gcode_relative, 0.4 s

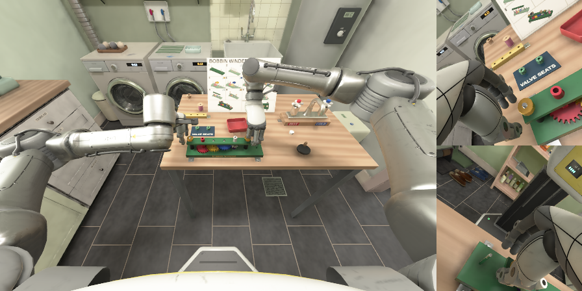R 557 -148 86, 1 0 -100, -100 0 -1, 31, tips 15 27 135, 25 74 136, 7 74 136, -11 44 71. L 560 143 85, 0 0 -100, -100 -7 0, 32, tips 15 -26 134, 26 -75 136, 7 -74 135, -11 -43 71. Base. Head 0 48. Camera 134 0 511, 67 0 -75, 0 -100 0

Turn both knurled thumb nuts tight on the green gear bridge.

T1 G91 G1 X8.9 Y41.5 Z0.2 A0.2 B0.1 C0.0 S30.0
T2 G91 G1 X-6.1 Y-42.1 Z-0.5 A0.0 B0.0 C0.0 S30.7
T2 M100 (thumb) -0.5 1.1 0.7
